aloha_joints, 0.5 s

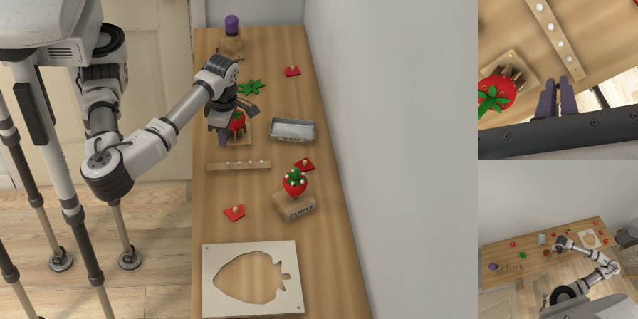R joints 84 91 -76 139 -78 98 -109, 539 -77 85, -1 1 -100, -25 -97 -1, 8. Torso joints 607. Base. Camera 603 -1155 1133, -2 69 -72, 100 2 -1
[1.463, 1.588, -1.335, 2.423, -1.370, 1.709, -1.909, 0.07, 0.607, 0.000, 0.000, 0.000]

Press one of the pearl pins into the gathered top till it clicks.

[1.195, 1.775, -1.258, 2.278, -1.201, 1.663, -1.752, 0.00, 0.607, 0.000, 0.000, 0.000]
